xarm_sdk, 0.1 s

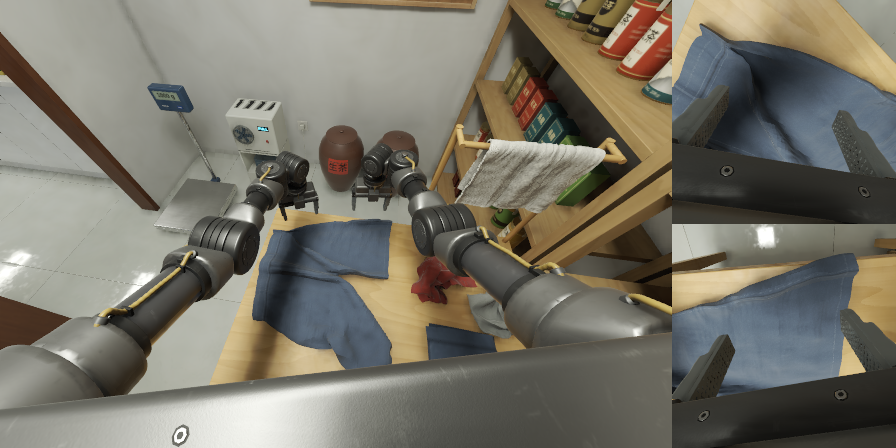R 666 -180 928, 0 0 -100, -11 -99 0, 99. L 660 62 928, 0 0 -100, 17 -99 0, 97. Base. Head -6 54. Camera 123 -7 1600, 58 -6 -81, -10 -100 0
right.set_servo_cartesian([666.0, -179.7, 927.8, 179.9, -0.2, -6.1])
right.set_gripper_position(766)
left.set_servo_cartesian([659.5, 62.3, 928.0, -179.9, 0.0, 9.9])
left.set_gripper_position(750)
base.move(0.0, 0.0, 0.0)
head.move(-5.6, 54.4)

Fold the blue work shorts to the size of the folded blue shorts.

right.set_servo_cartesian([643.1, -180.5, 922.5, 179.9, -0.2, -9.1])
right.set_gripper_position(727)
left.set_servo_cartesian([645.5, 70.7, 926.8, -179.9, 0.0, 12.4])
left.set_gripper_position(727)
